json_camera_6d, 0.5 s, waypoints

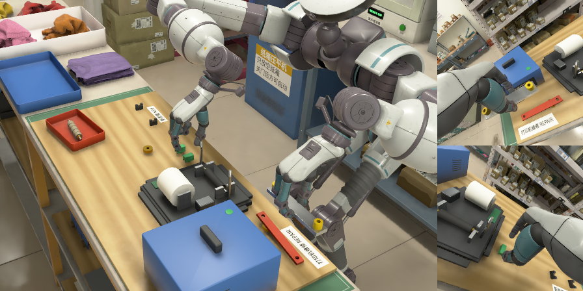R -90 -8 1549, -7 83 56, -87 22 -44, 24, tips 22 27 154, 22 89 155, 9 54 92. L 168 126 1193, -3 82 57, 85 -28 45, 25, tips 21 -35 156, 31 -81 157, 4 -81 157. Base. Camera 1815, 3 -82 -57
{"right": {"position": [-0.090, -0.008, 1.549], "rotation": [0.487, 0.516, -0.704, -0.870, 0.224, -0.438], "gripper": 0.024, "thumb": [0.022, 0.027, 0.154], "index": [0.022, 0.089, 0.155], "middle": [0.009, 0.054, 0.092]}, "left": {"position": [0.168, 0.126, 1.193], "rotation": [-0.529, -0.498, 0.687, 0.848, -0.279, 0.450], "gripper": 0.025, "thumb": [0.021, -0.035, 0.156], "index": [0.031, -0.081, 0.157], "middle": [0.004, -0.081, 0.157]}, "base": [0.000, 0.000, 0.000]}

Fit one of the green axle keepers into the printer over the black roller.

{"right": {"position": [-0.091, 0.023, 1.572], "rotation": [0.468, 0.522, -0.713, -0.881, 0.211, -0.424], "gripper": 0.025, "thumb": [0.022, 0.027, 0.154], "index": [0.022, 0.089, 0.155], "middle": [0.009, 0.054, 0.092]}, "left": {"position": [0.169, 0.126, 1.193], "rotation": [-0.529, -0.498, 0.687, 0.848, -0.279, 0.451], "gripper": 0.011, "thumb": [0.021, -0.073, 0.144], "index": [0.030, -0.064, 0.152], "middle": [0.006, -0.062, 0.149]}, "base": [0.000, 0.000, 0.000]}
